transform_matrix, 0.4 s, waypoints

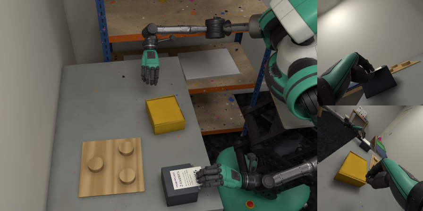R 587 -93 136, 3 27 -96, -8 96 27, 0, tips 15 41 124, 21 51 126, 4 50 125, -12 51 122, -27 53 109. L 423 346 77, 89 -11 -44, -45 -8 -89, 1, tips 15 -39 124, 21 -54 126, 4 -57 125, -13 -57 122, -27 -53 109. Base. Camera 583 972 1068, -1 -70 -71, -100 1 0
right matrix: -0.997 -0.078 0.028 0.587 -0.068 0.960 0.273 -0.093 -0.048 0.270 -0.962 0.136; gripper: 0.000; thumb: 0.015 0.041 0.124; index: 0.021 0.051 0.126; middle: 0.004 0.050 0.125; ring: -0.012 0.051 0.122; little: -0.027 0.053 0.109
left matrix: -0.059 -0.446 0.893 0.423 -0.991 -0.079 -0.105 0.346 0.117 -0.891 -0.438 0.077; gripper: 0.001; thumb: 0.015 -0.039 0.124; index: 0.021 -0.054 0.126; middle: 0.004 -0.057 0.125; ring: -0.013 -0.057 0.122; little: -0.027 -0.053 0.109
base: 0.000 0.000 0.000

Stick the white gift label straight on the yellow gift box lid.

right thumb: 0.016 0.044 0.123; index: 0.021 0.048 0.125; middle: 0.004 0.049 0.124
left matrix: -0.058 -0.449 0.892 0.421 -0.991 -0.080 -0.105 0.346 0.119 -0.890 -0.440 0.080; gripper: 0.000; thumb: 0.017 -0.052 0.119; index: 0.020 -0.043 0.122; middle: 0.004 -0.052 0.123; ring: -0.013 -0.056 0.121; little: -0.027 -0.050 0.109
